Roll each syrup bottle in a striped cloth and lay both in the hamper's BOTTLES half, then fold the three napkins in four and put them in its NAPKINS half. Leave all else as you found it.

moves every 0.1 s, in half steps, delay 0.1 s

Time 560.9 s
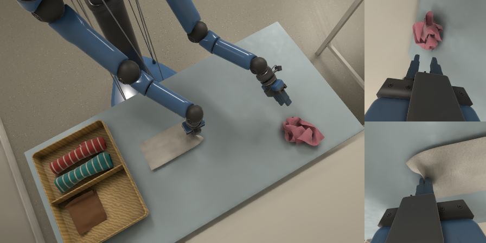C572 R502828344496600497413495451003e437752385 L610805370562557447456582537030e508773447

R491472496497500505500
R487464494496500507500
R482460491497500505500
R475456487
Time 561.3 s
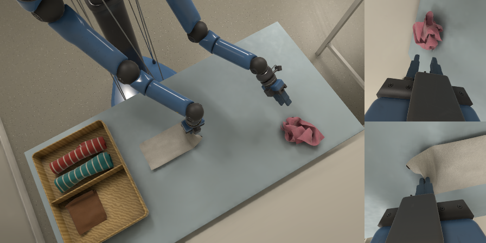C572 R499821343492600495413491451003e435754386 L610805370562557447456582537030e508773447

R470456485504500497500
R462458481504500496500
R460462478504500493500
R460470478504500491500
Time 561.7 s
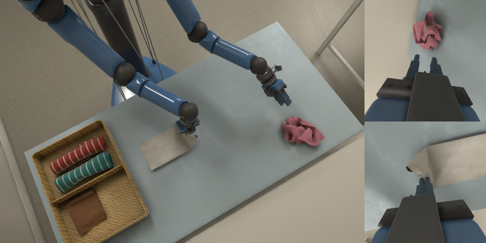C572 R492812339494600497413494451003e428760385 L610805370562557447456582537030e508773447

R460478478507500490500
R458484477509500487500
R458486477507500486500
R457488478507500486500
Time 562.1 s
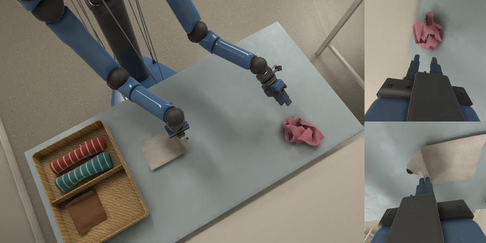C572 R483807334504600502413504451003e420765383 L610805370562557447456582537030e508773447

R458490477510500485500
R458498477510500485500
R458504477508500484500
R458510477508500484500
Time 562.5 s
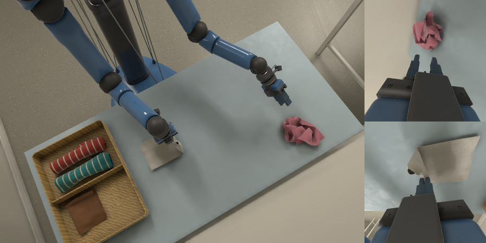C572 R474806329515598509414518452003e412768381 L610805370562557447456582537030e508773447

R458512477508500484500
R457514478510500485500
R460514478510500485500
R460522478508500484500
